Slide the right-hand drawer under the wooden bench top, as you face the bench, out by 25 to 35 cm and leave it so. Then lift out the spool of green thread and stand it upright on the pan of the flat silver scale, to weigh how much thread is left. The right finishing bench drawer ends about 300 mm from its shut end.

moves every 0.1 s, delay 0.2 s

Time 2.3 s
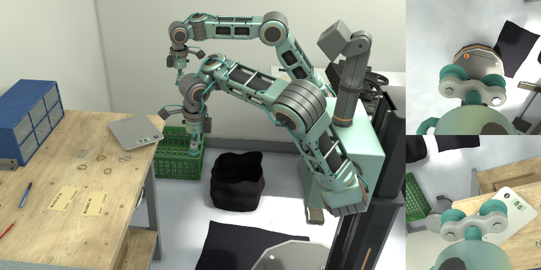C535 R480666583500600500487500401040e562611572 L495665475499600500511500599040e554607434

hold
R500503498498502501500
R501508496495505503500
R501517492492509506500
R501527486488513510500
R501533482485516512500
R501536481484517512500
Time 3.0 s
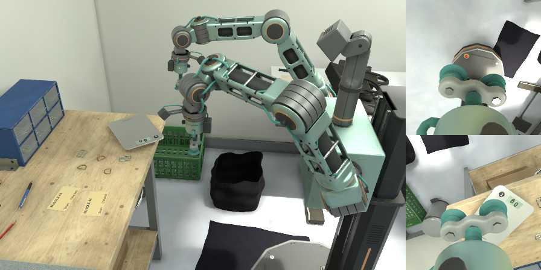C535 R480674579490599489475487404040e566609575 L495665475499600500511500599040e554607434

R501536482484517512500
R500537481483517512500
R501537481483517512500
R501537481484517512500
R501537481484517512500
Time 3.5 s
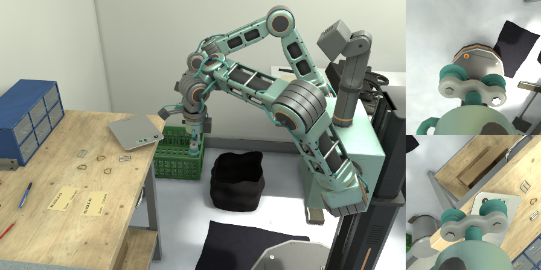C535 R481694569462587468454452425040e569609585 L495665475499600500511500599040e554607434

R501537481484517512500
R501537480483517513500
R500537481483517512500
R499538482484517512500
R498537482484517512500e461539505
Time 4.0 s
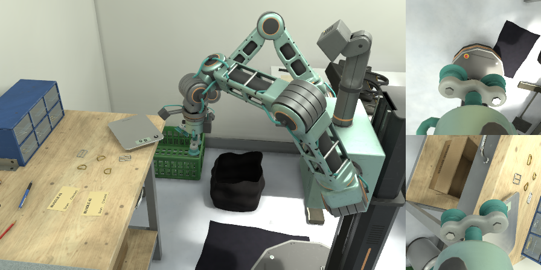C535 R481715558433564462449424460040e559618593 L495665475499600500511500599040e554607434

R495538482483518512500
R490537482484518513500
R484535484484517513500
R479533487483517512500
R473529490484518512500
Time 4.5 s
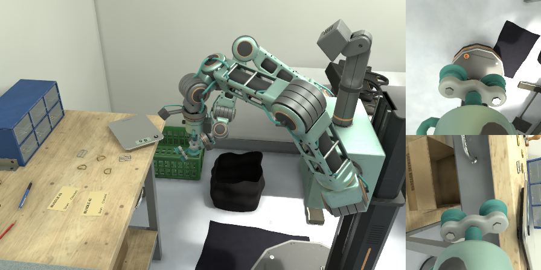C535 R476735548411536473462407501040e538645594 L495665475499600500511500599040e554607434

R468525492484518512500
R464520494484517512500
R461514497484517513500
R460509500485516512500
R461505502487513510500
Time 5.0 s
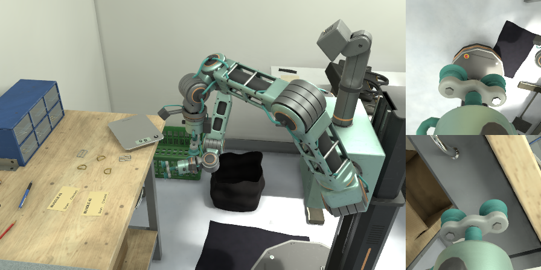C535 R458747545401510498490408537040e527677589 L495665475499600500511500599040e554607434

R465503504491509507500
R471501503496505503460
R479500503499502501500
R485500503
R490500501
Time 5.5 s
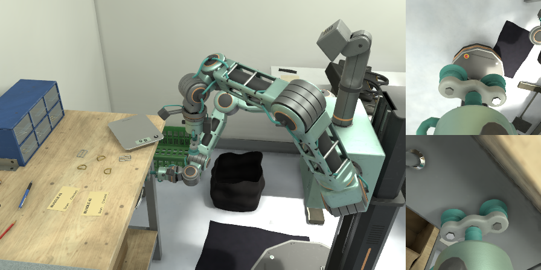C535 R441749546401500513506413550040e527694587 L495665475499600500511500599040e554607434

R494500500
R496500500
hold
hold
hold
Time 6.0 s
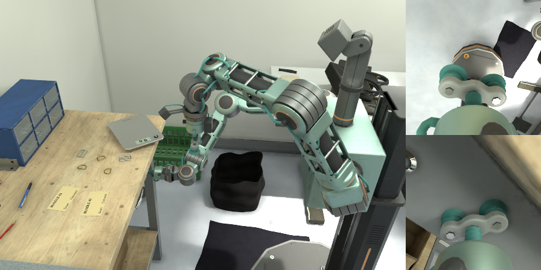C535 R439749547401500512506413550000e527695587 L496665475499600500511500599040e554607434

hold
Re503511505
Re506522510
Re508527511
R496500500e509529509
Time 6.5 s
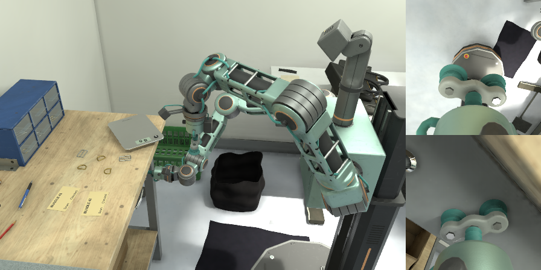C535 R439749547401500512506413550000e528699589 L496665475499600500511500599040e554607434

Re511531508
R496500501e511530507
Re512530505
Re513531502
Re514531500
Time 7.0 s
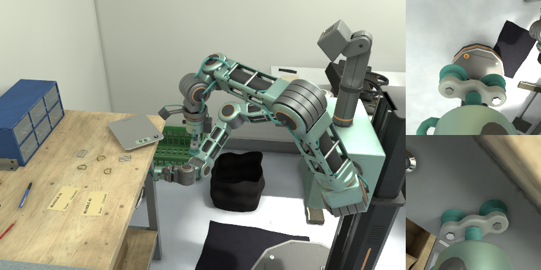C535 R439749546401500512506413550000e534715594 L496665475499600500511500599040e554607435

Re515531498
R497500502e515531496
Re516530494
Re516530491
R497501502e516528488
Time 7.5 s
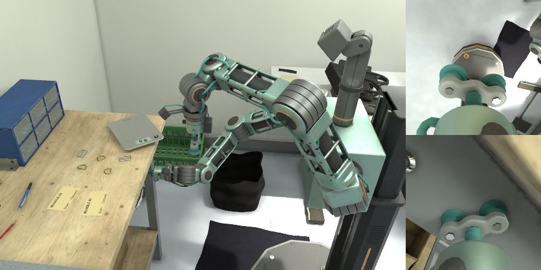C535 R439749546401500511505413550000e542732593 L496665475499600500511500599040e554607434

Re517527486
R497501503500501500500e517527484
Re517525482
R501501503e513517488
R505501503e508508497
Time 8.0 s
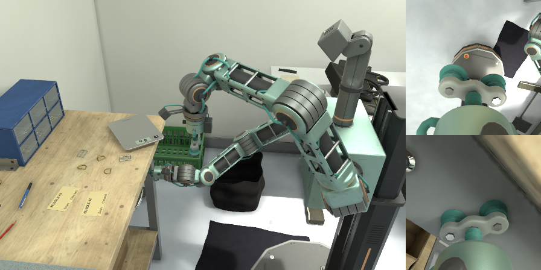C535 R439749546401500511505413550000e551746585 L496665475499600500511500599040e554607435

R515501501e509507505
R526501500e513510509
R539501499e519513512
R546501498e522514513
R547501498e522514511
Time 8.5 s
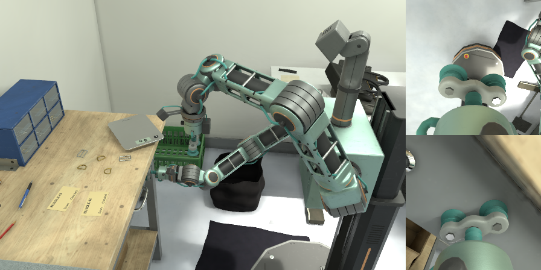C535 R448749545401501511505413550000e557751588 L495665475500600500511500599040e554607434

R545501498e522513508 L500500500
R544501498e522513505
R545502498e522513503
R546502498e527516499
R546502498e539522492
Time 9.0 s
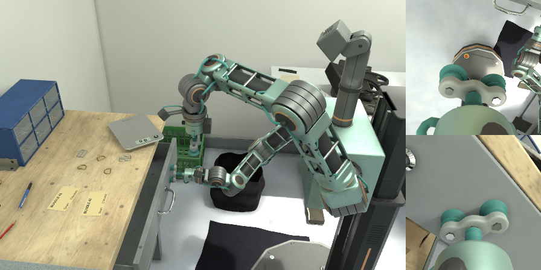C535 R477748541401501511505413549000e569758592 L495665475499600500511500599040e554607434

R547502498e546524487
R547503498e551523484
R545503498e552519484 L500499502
R541503499e543513489
R534503499e536508492
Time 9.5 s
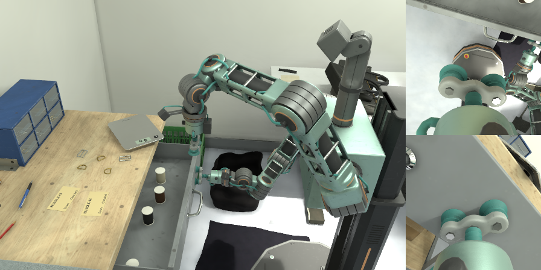C535 R500748538401500511505413548000e594770585 L495665475499600500511500599040e554607434

R527503500e533506491
R519503501e526503494
R512503502 L500500501
R506503503
R503503503
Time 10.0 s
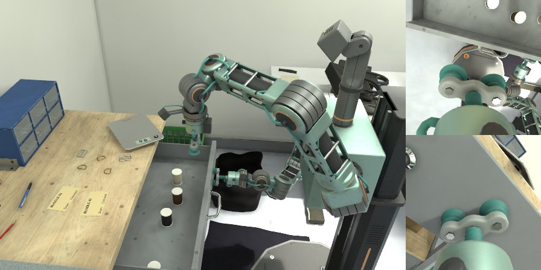C535 R512748537401500511505413549000e608772582 L496665475499600500511500599040e554607434

hold
hold
L497506498500501500500e500500498
L494514494500503500500e499502494
L490525487500504500500e493507487
L486535481500505500500
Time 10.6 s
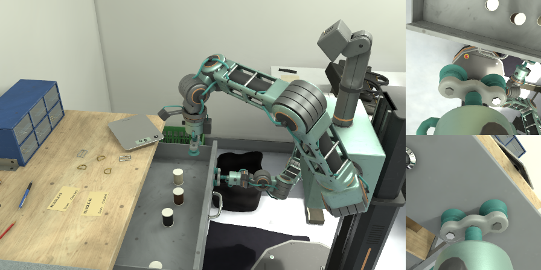C535 R513748537401500511505413549000e608773581 L495667474499600500513500599040e554607433

L483541479500506500500
L482543478500507500500
L482543478500507500500
L483542478500506500500
L483542478500506500500
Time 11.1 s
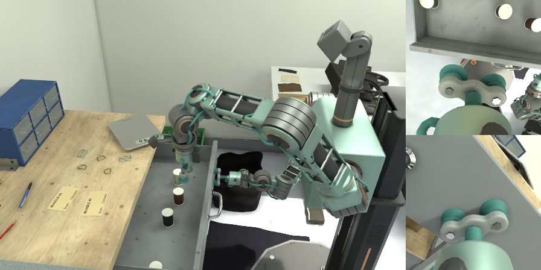C535 R513748537401500511505413549000e608773581 L486688463500600500524500597040e545616424

L482543478500507501500
L482543478500507501500
L483542477500506500500e481524489
L483542478500506500500
L483542478500506501500
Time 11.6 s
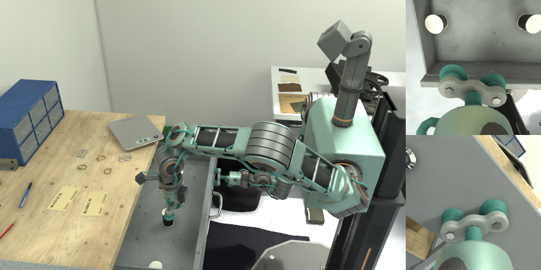C535 R513748537401500511505413549000e608773581 L476712450500600500535500593040e534628418

L485536481500505501500
L488530485500504500500
L491521490500503500500
L494512494
L498505498
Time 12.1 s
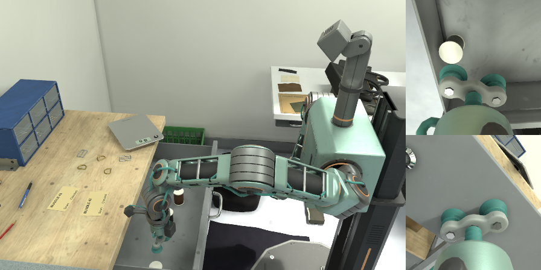C535 R513748537401500511505413549000e608773581 L469732439501600500544499590040e527639416

hold
hold
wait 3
L499500502
hold
hold
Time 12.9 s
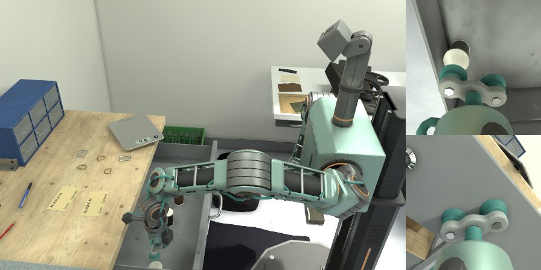C535 R513748537401500511505413549000e608773581 L468734438500600500545499589040e526640416

hold
L500505501
L500512500499500500460
L500519499
L500522500
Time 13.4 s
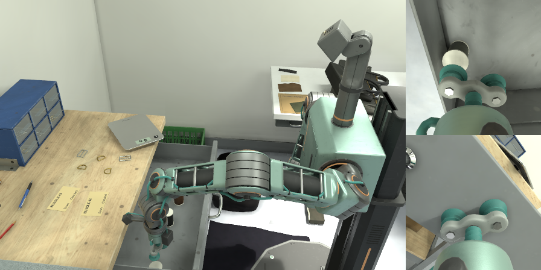C535 R513748537401500511505413549000e608773581 L468737438501600500545500589040e525641416

L500520500
L499514501
L500508501
L500504501
L500503501501500500500
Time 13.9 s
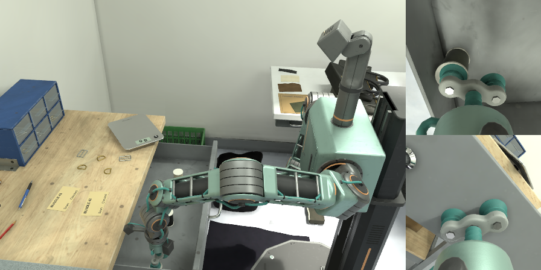C535 R513748537401500511505413549000e608773581 L468745437500600499545501589000e523646416

hold
hold
L499499503
L499495507
L498487514503501498500
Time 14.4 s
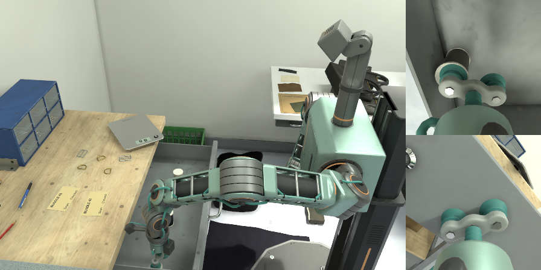C535 R513748537401500511505413549000e608773581 L467745438499600497545503589000e523645417

L497479520
L495472527503503498500e502489512
L495468532503506498500e502488516
L495470538503507498500e502488522
L496476544503507498500e500491527
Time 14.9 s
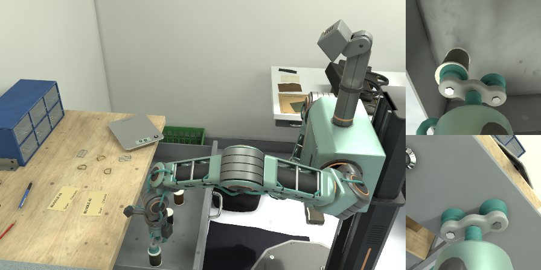C535 R513748537401500511505413549000e608772581 L466733449499600498550502587000e524639424

L497486547502508498500e497497529
L499494549502508498500e495502530
L499499551503508499500e495504531
L499500551503508499500e495507531
L500500551503508498500e495509533
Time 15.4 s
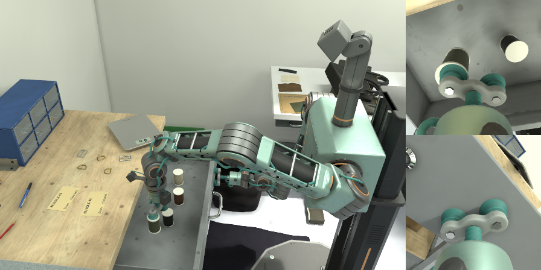C535 R513748537401500511505413549000e608773581 L464726475499600498562502579000e523637443

L500500550503507498500e497509534
L499501550502507498500e498512536
L499501551502508498500e499515538
L499501551503508498500
R501503503498501500530 L500504548503508498500
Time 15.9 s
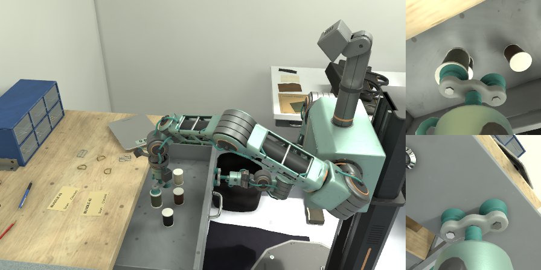C535 R513748537401500511505413549000e608773581 L464726503499600498573502568000e522642465

L500516542502508498500
L500529533502507498500
L499535519502506498500
L500534505502505498500
R500500499500500501500 L501527498503504498500
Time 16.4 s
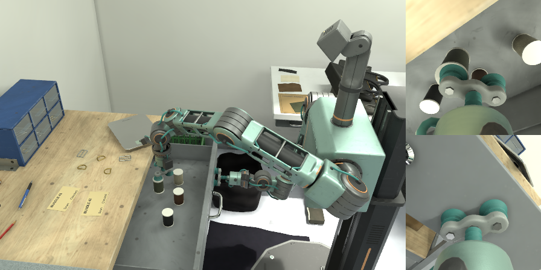C535 R513749538401501512506413550040e609773581 L464736523499600498582502557000e523655482

R501500499500499501500 L501519498
R507499499500496500500 L500511500
R513497497500492500500 L500506501
R515491494500485501500 L501502500
R512485491500479501500 L501502499501500498530
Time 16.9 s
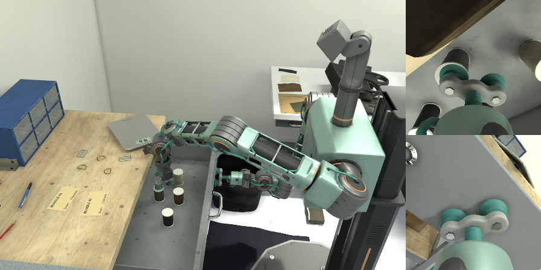C535 R517748536400500503502414550040e610772586 L464745523498600499584502554000e521660482

R507478488500475500500
R503473486500474501500e474472556
R502472485500473501500e468463557
R501471484500473501500 L500500499
R500470486500473500500 L500494500
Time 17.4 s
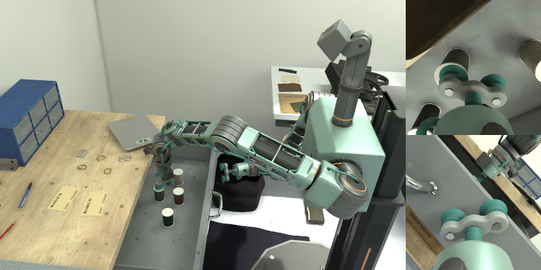C535 R520736530407499462482413547040e601759615 L464746523499600499584501554040e521660482

R497471488502473499500 L501488499500500499500
R489471491506475495500 L502477496
R480472494510478492500 L503469491
R467476502515484489500e455422518 L504466479
R456480510520489486500e457428505 L505469466
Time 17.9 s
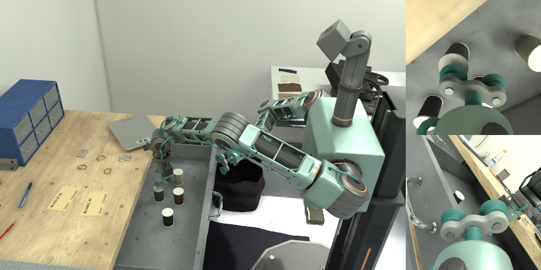C535 R516721525433508426459413527040e576724638 L465736521500600500584500555040e522653479

R451483514522494485500 L505472457
R451485515523497485500 L505476454e503472459
R454488512523497485500 L505477453e505476460
R458491509523498485500 L505477453
R462495505523498486500 L505478453
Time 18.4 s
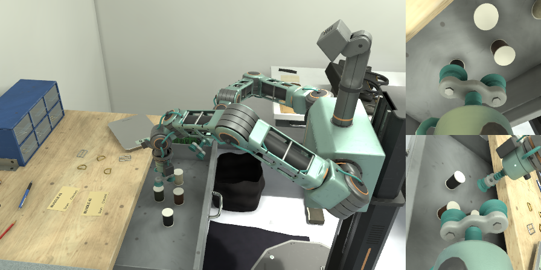C535 R490713532451552431435424489040e554691633 L468721499500600500584500554040e525636459

R466497501523497486500 L505477453
R470502494523497486500 L505477453
R475507489523498486500e469455433 L505478454
R481512485524498486500e476455425 L504480460
R485515482524497487500e482460415 L503483466
